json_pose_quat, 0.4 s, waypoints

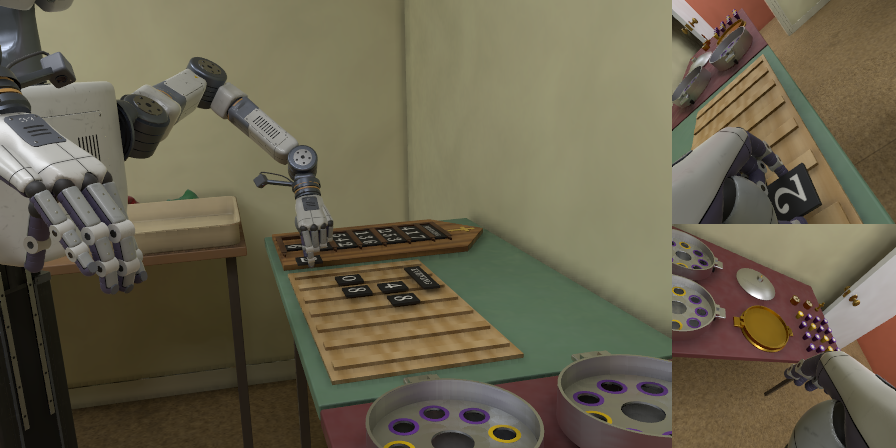R 516 -353 323, 0 0 -100, 100 0 0, 96, tips 15 -12 123, 21 106 124, 4 106 125, -13 107 122, -28 104 102. L 299 464 62, 1 0 -100, -60 80 0, 27, tips 15 -18 124, 15 -74 125, 6 -45 64, -10 -41 58, -21 -41 52. Base. Camera 959 -744 488, -43 87 -25, 90 43 -5
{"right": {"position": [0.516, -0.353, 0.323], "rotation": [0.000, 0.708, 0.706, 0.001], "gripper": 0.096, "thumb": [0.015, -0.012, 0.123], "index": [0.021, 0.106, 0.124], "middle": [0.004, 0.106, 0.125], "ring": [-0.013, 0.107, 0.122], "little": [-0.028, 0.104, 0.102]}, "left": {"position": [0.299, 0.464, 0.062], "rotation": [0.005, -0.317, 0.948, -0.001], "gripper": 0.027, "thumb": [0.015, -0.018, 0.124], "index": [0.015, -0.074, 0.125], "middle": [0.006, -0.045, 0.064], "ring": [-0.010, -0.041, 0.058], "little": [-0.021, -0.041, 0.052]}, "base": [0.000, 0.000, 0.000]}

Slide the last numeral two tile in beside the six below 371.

{"right": {"position": [0.516, -0.352, 0.323], "rotation": [0.000, 0.708, 0.706, 0.000]}, "left": {"position": [0.229, 0.555, 0.057], "rotation": [0.002, -0.315, 0.949, 0.001], "gripper": 0.012, "thumb": [0.015, -0.025, 0.123], "index": [0.015, -0.068, 0.125], "middle": [0.006, -0.045, 0.065], "ring": [-0.011, -0.041, 0.058]}}
